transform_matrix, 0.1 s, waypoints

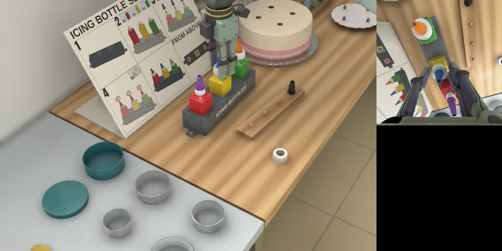R 737 194 131, 0 0 -100, -93 38 0, 44. Base. Camera 176 1087 869, 45 -60 -66, -82 -56 -5
matrix: -0.379 -0.925 -0.004 0.737 -0.925 0.379 0.001 0.194 0.001 0.004 -1.000 0.131; gripper: 0.044
base: 0.000 0.000 0.000

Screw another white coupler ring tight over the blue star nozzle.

matrix: 0.160 -0.987 -0.004 0.736 -0.987 -0.160 -0.001 0.194 0.001 0.004 -1.000 0.132
